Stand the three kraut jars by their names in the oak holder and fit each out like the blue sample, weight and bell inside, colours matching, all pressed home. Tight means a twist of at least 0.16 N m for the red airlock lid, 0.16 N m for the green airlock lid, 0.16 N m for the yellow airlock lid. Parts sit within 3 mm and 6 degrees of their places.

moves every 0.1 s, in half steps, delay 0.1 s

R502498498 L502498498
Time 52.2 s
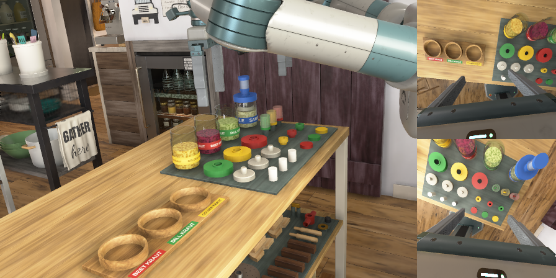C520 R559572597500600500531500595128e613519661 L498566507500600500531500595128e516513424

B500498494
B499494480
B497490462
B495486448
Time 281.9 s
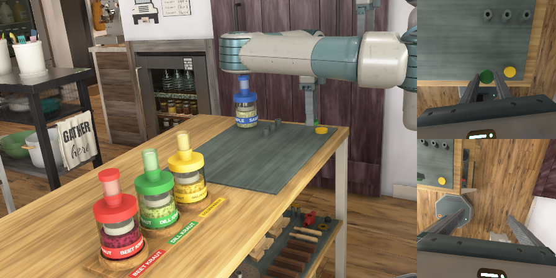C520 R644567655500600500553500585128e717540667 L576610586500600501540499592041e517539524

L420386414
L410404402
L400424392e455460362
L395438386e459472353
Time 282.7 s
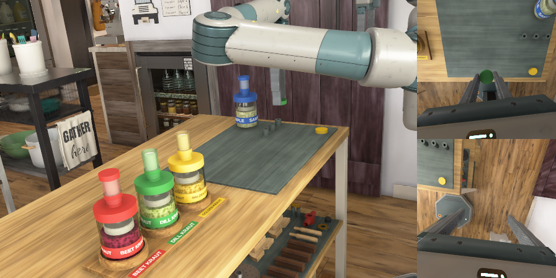C520 R644567655500600500553500585128e718540667 L542586552501600501540499591040e504528476

L386476379e501512345
L386476379
L386476379
L386478379
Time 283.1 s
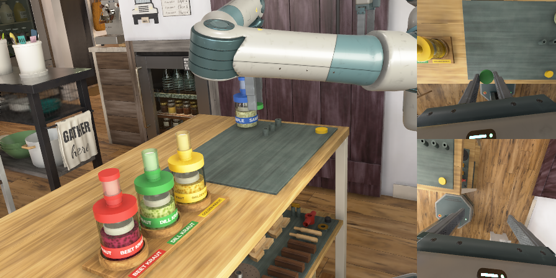C520 R644567655500600500553500585128e718540667 L523582532501600501540499591040e505530449

L386478379e529516379
L386476379e533512390
L386476379e535510401
L386476379e534512413
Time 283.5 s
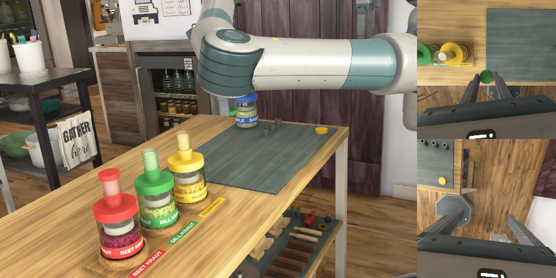C520 R644567655500600500553500585128e718540667 L503578511501600501540499591040e510533429

L388478381504500501500e535514419
L387480383509500498500e536516424
L387482385513500497500
L387488383513500495500
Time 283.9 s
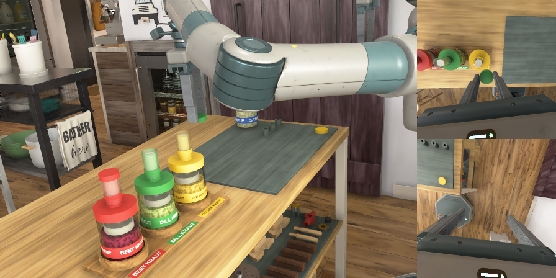C520 R644567655500600500553500585128e718540667 L484575492503600505540494591040e516536416

L387496385513500495500
L390506390515500497500
L411524408515500497500
L434536433513500497500
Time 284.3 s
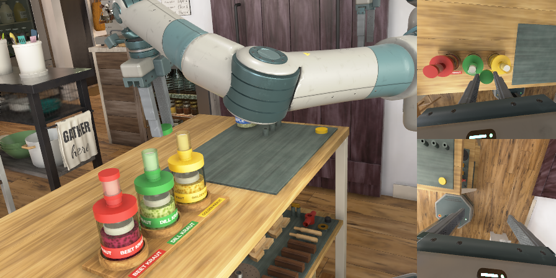C520 R644567655500600500553500585128e718540667 L466575473507599514540484590040e520539409

L463532462509500498500
L483518484
hold
hold
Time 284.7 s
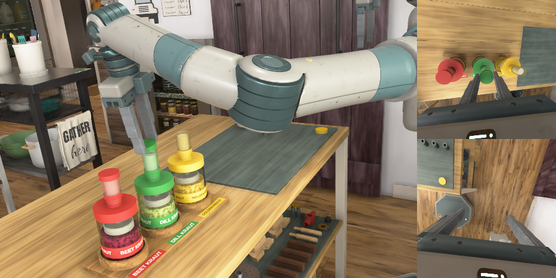C520 R644567655500600500553500585128e717540667 L461580468508598518540480589040e520541408

hold
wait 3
L504498503
hold
hold
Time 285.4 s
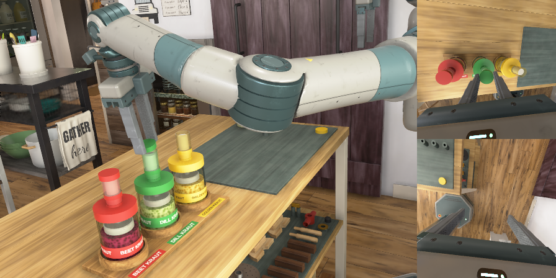C520 R644567655500600500553500585128e717540667 L461580468508598518540480589040e520541408

hold
hold
L502506500
L502512500
L502514500
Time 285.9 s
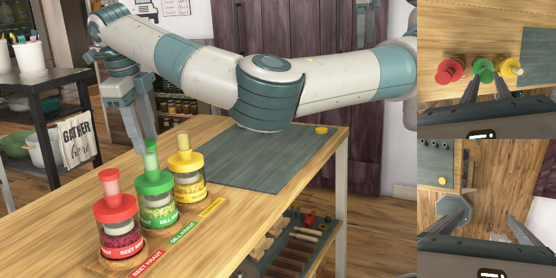C520 R644567655500600500553500585128e717540667 L461580469508598518540480589040e520541408

L502508500
L505504505
L506500509
L506500509496500501500
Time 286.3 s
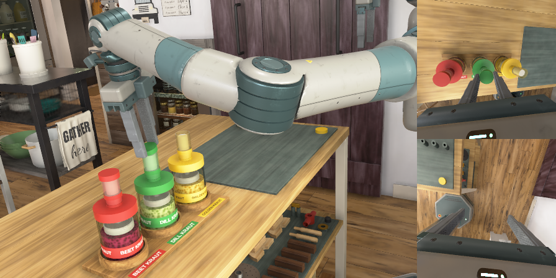C520 R644567655500600500553500585128e717540667 L461582469508598518540480589040e520541408

L505500507491500504500
L503502505486500507500e494490511
L504504503482500509500
L502506498480500510500
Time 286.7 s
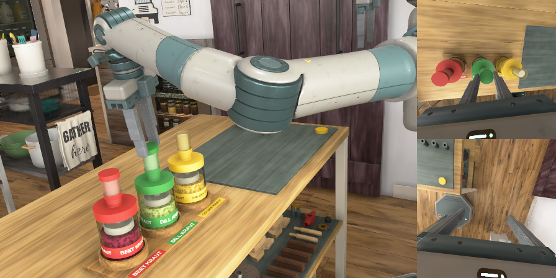C520 R644567655500600500553500585128e717540667 L462583470506599512540487591040e520540409

L501508496478500510500
L499516494484500509500
L499522496491500504500
L499526496
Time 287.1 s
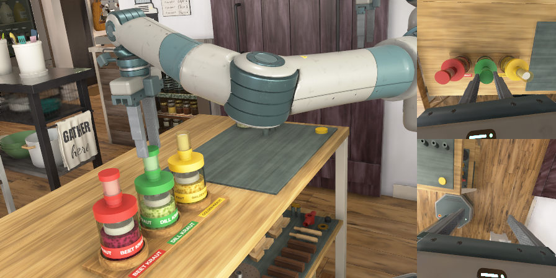C520 R644567655500600500553500585128e717540667 L461584470500600501541499591040e519540411

L497534495
L497534495
L497536495
hold
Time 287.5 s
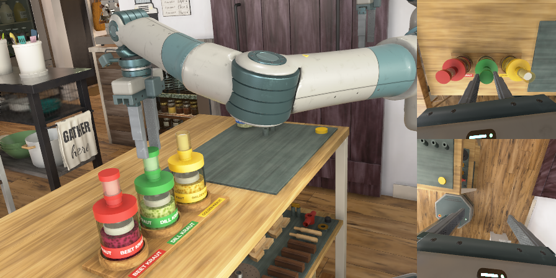C520 R645567655500600500553500585128e717540667 L461584470499600500541500591041e519540411

L497534495
L498522498
L500510498
L500506500
hold
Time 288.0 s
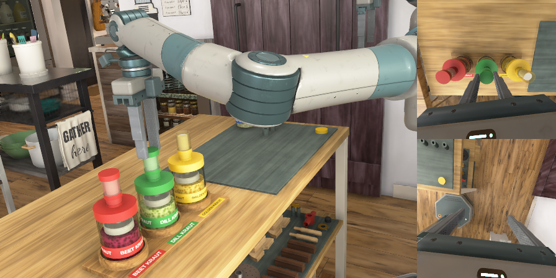C520 R644567655500600500553500585128e717540667 L461584470499600500541500591040e519540411

hold
L502506498
hold
hold
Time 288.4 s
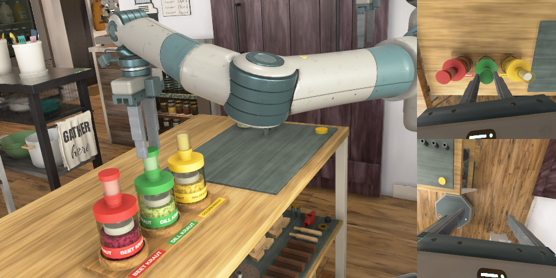C520 R644567655500600500553500585128e717540667 L461584470499600500541500591040e519540411

L502502498
L502498498500500498513
hold
hold
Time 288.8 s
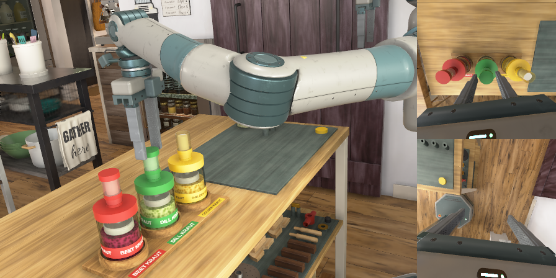C520 R644567655500600500553500585128e717540667 L461585470500600500541500591053e519540411

L502496498
L502490500
L504466503
L511436508
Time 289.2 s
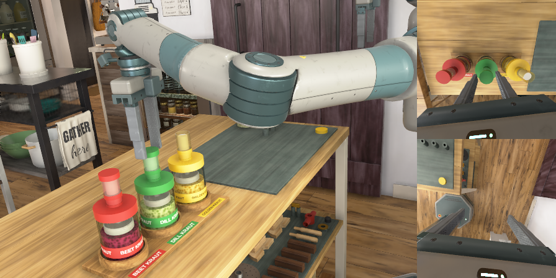C520 R644567655500600500553500585128e717540667 L461583470500600500541500591053e518540412

L529408528e491456523
L553396552500502502504e495436524
L580414580e494432529
L598448600500502500500e494440531
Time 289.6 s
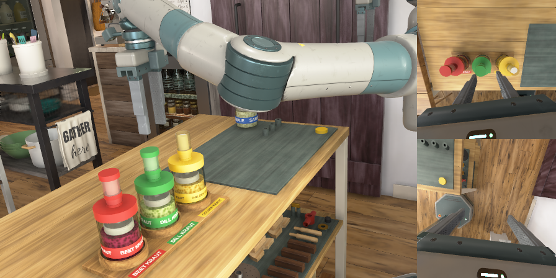C520 R644567655500600500553500585128e718540667 L468568477499600500541500591057e518531415

L608488612500504498500e489462534
L611516615e484478540
L612538613500504498500e478490547
L612550613e475496554
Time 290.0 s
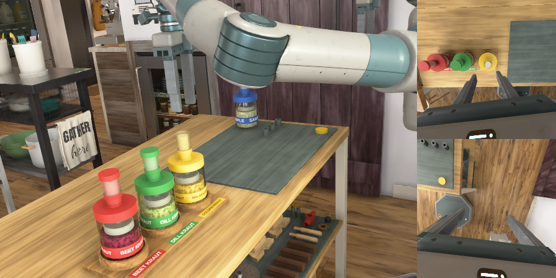C520 R644567655500600500553500585128e717540667 L486568496499600499543501590057e515525421

L612556613502504498500e470500565
L610560612502504498500e469500573
L610560612e468498587
L610562610503504496500e468500597
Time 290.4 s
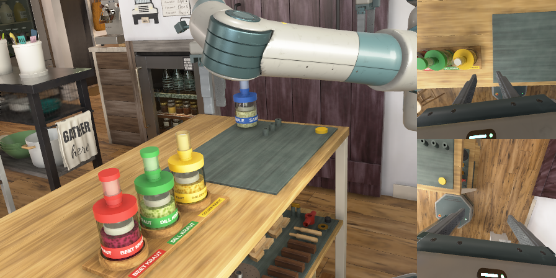C520 R644567655500600500553500585128e718540667 L504577516499600499545501589057e511524433

L610562612e468504606
L610562612502504498500e469506620
L610560612502504498500e475504632
L608560610502504498500e478520638
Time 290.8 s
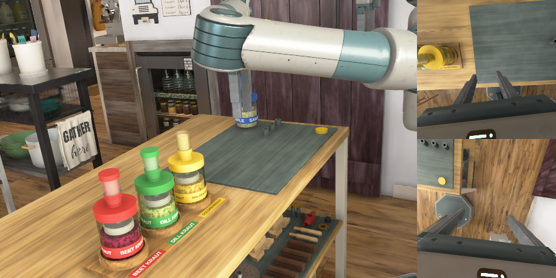C520 R644567655500600500553500585128e718540667 L522588535499600499547501588057e505524452

L608560610502504498500e484528646
L608562610502504498500
L608560610502504498500
L608558610502504498500
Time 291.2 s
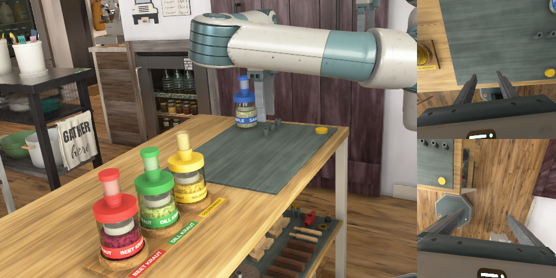C520 R644567655500600500553500585128e717540667 L540598554499600499549501587057e504528478

L608558610e525526658
L608558610502504498500
L606558608
L606560608502504500500
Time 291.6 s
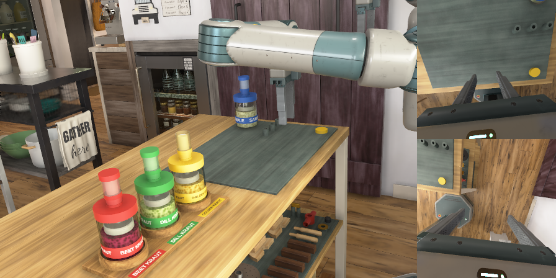C520 R644567655500600500553500585128e717540667 L558608573500600499550501586057e509533505

L606560608502504500500
L606558610502504500500
L606558610502504498500
L603556607502504498500e587540624
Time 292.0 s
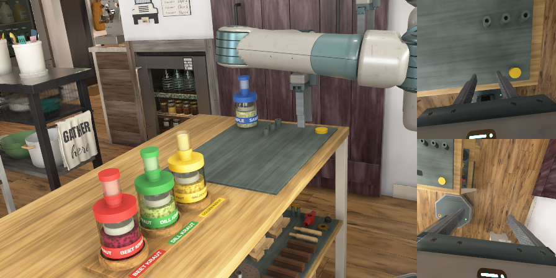C520 R644567655500600500553500585128e717540667 L576618592500600499552501585057e520540529

L589550592
L573540574502502500500
L546524546502502500500
hold
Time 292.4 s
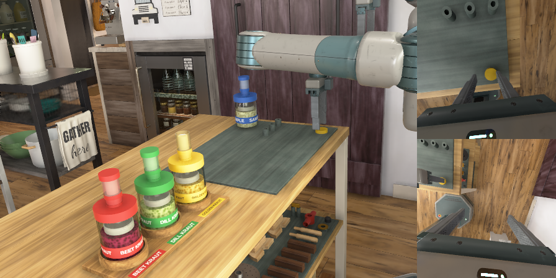C520 R644567655500600500553500585128e717540667 L590626606500600499553501584057e533545544

hold
hold
hold
hold
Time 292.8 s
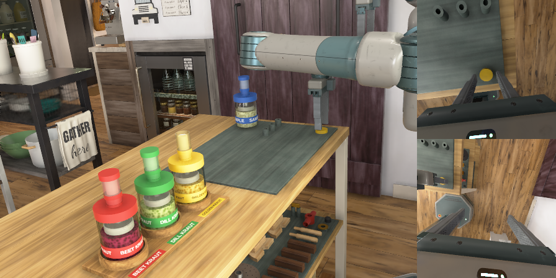C520 R644567655500600500553500585128e717540667 L590626607500600500554500584057e533546545

hold
hold
L499498496
L499498494
hold
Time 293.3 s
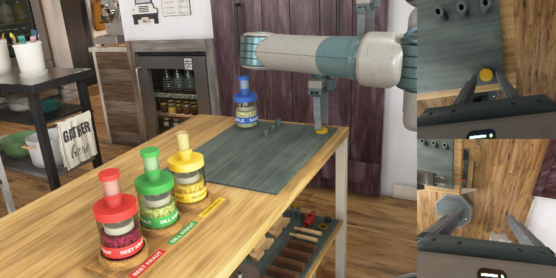C520 R644567655500600500553500585128e717540667 L590626607500600500554500584057e533546545

hold
hold
L500512498
L500522498
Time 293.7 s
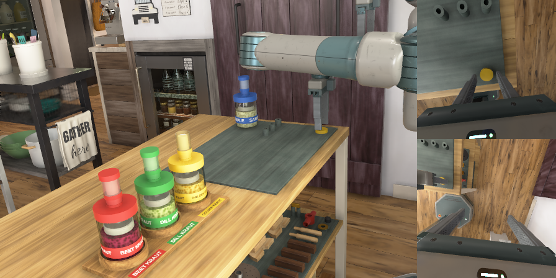C520 R644567655500600500553500585128e717540667 L590627606500600500554500584057e533546545

L500526498
L500518498
L500510498
L500504498502500500473
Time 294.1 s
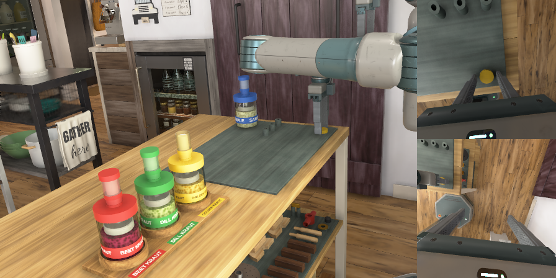C520 R644567655500600500553500585128e717540667 L590631606500600500554500584057e533548545

hold
hold
L500498498500500500500
L500494498
L499466496
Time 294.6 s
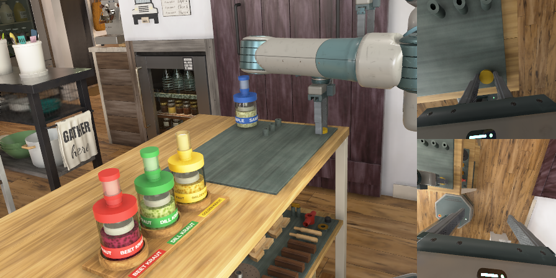C520 R644567655500600500553500585128e717540667 L590631606500600500554500584041e533548545

L496432491
L484392480
L470366467
L451360449
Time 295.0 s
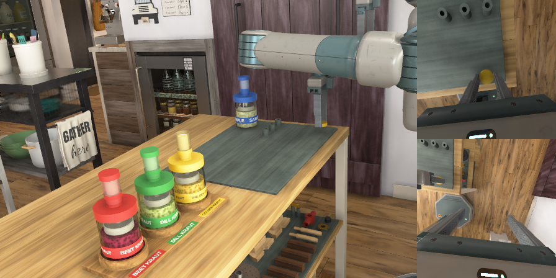C520 R644567655500600500553500585128e717540667 L588619605500600500554500584041e530539541

L435366431
L418384414
L406402401
L398422391
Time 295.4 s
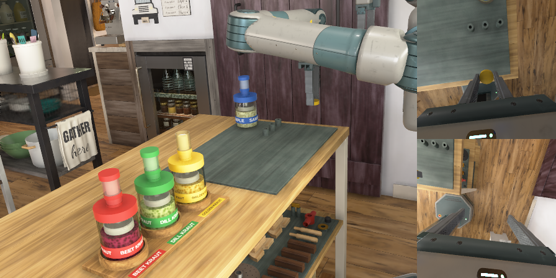C520 R644567655500600500553500585128e717540667 L577597594500600501554499584041e520527526

L391438386e436470364
L387454383e440482357
L384464380e447494352
L384472380e454504348
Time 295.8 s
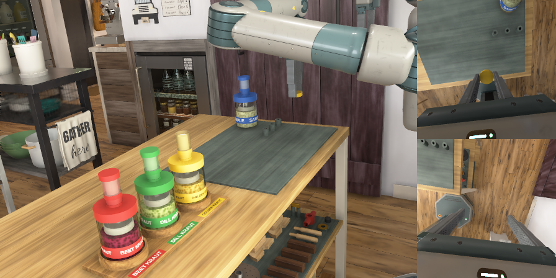C520 R644567655500600500553500585128e718539667 L559587575500600501554499584041e509523501

L382474380e464506346
L382474380e475508346
L382474380e484510348
L384474378e493514354
